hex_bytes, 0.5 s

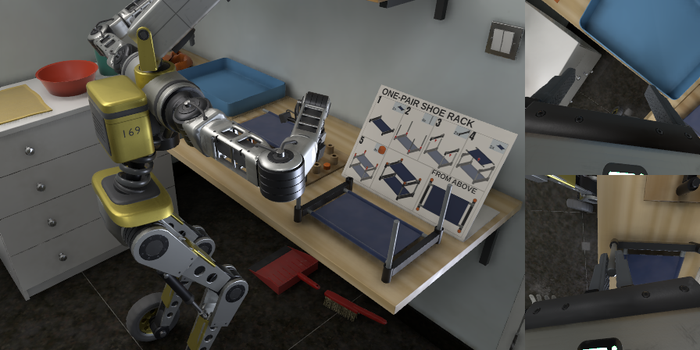R 86 707 1077, -15 98 10, 56 0 83, 11. L -327 596 1863, 4 96 29, 90 10 -43, 110. Base. Camera 859, -1 55 84, 100 1 0

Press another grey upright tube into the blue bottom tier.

8097FF7F280180B802BAE800800800800800800000800800800
